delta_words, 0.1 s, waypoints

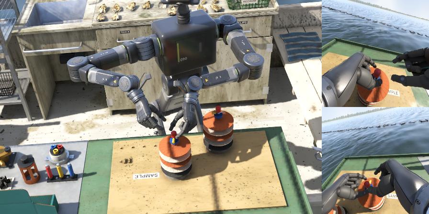R -92 1243 1396, 70 71 -11, -16 0 -99, 26, tips 15 18 125, 15 75 126, 6 43 74, -10 41 64, -22 40 58. L -43 1293 1394, -66 68 -33, -44 1 90, 26, tips 15 -19 125, 15 -75 126, 6 -44 69, -10 -41 61, -22 -40 55. Base. Camera 1538, -5 64 77, 100 8 0

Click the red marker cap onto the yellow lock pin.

R right 0 tipleft 1 close 1t500499500i500499500m500499499r500500501l500500501 L right 0 tipaway 0 open 1t500501500i500500500m500500505r500500503l500500502 B500500500
